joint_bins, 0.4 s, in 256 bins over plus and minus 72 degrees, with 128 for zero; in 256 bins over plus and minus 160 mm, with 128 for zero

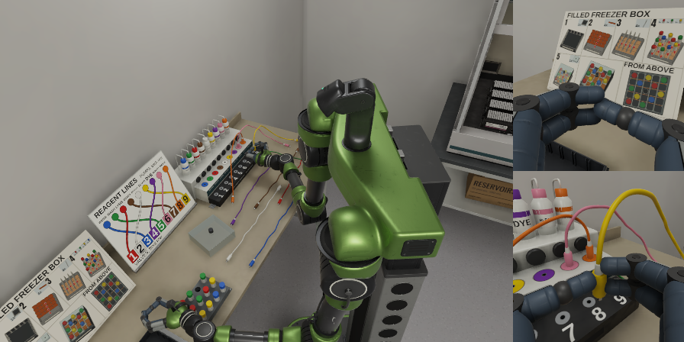R joints 77 5 84 84 -51 3, 325 -799 923, 40 -91 -7, -91 -40 7, 4, tips 0 -10 125, 12 10 129, -12 11 130. L joints -6 2 91 81 -40 6, 689 91 953, 100 -9 -2, -9 -99 -7, 0, tips 0 5 128, 12 -4 131, -12 -4 131. Torso joints 616. Base. Camera 233 731 2121, 4 -75 -67, -100 1 -7

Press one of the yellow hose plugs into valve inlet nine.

129 142 100 139 128 111 0 128 128 128 128 128 128 128 128 128 128 128 128 128 128 128 0 128 128 128 128 128 128 128 128 128 128 128 128 128
